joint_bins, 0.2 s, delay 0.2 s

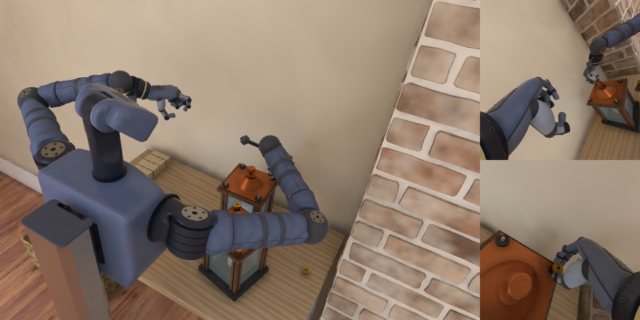R joints 74 45 -70 101 49 -76 53, 621 -198 1079, 4 0 -100, 100 2 4, 17, tips 13 29 124, 24 60 125, 6 63 126, -10 42 57, -21 39 53. L joints 98 66 -73 128 83 -46 27, 480 116 1281, 33 -34 -88, -62 63 -47, 18, tips 17 -24 106, 17 -70 108, 6 -44 74, -10 -40 66, -21 -39 60. Torso joints 781. Base. Camera -450 -606 1994, 71 36 -61, 51 -86 7

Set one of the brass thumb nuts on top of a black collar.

131 107 127 110 120 87 174 7 128 128 128 128 128 128 128 128 128 128 128 128 128 128 128 128 128 128 128 128 128 129 48 128 128 128 128 128 128 128 128 128 128 128 128 128 128 128 128 128 128 128
